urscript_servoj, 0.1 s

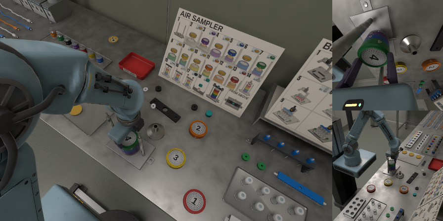R joints -13 25 1 125 -10 35 96, 451 96 103, 0 0 -100, 100 1 0, 61. Torso joints 552. Base. Camera 285 -125 664, 45 26 -86, 55 -83 4
servoj([-0.2230, 0.4343, 0.0221, 2.1768, -0.1760, 0.6120, 1.6679])
rq_move(37)
set_torso([0.552])
set_base([0.000, 0.000, 0.0000])

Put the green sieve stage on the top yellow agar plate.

servoj([-0.2233, 0.4365, 0.0219, 2.1772, -0.1752, 0.6090, 1.6688])
rq_move(0)
